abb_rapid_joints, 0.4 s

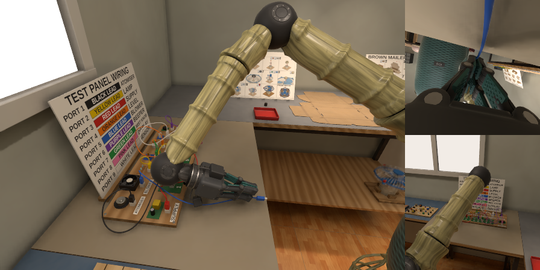R joints 122 17 35 99 -15 -105 35, 544 -114 39, -92 -16 -35, 15 -99 6, 1. Torso joints 458. Camera 600 305 462, 15 -85 -51, -98 -17 0
MoveAbsJ [121.7,16.6,34.9,99.0,-14.8,-104.9,34.8], vmax, fine, tool0;
g_MoveTo 1.5;
Set_torso [457.9];

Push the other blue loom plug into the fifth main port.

MoveAbsJ [126.0,13.9,27.8,99.2,-7.0,-100.7,51.0], vmax, fine, tool0;
g_MoveTo 0.1;
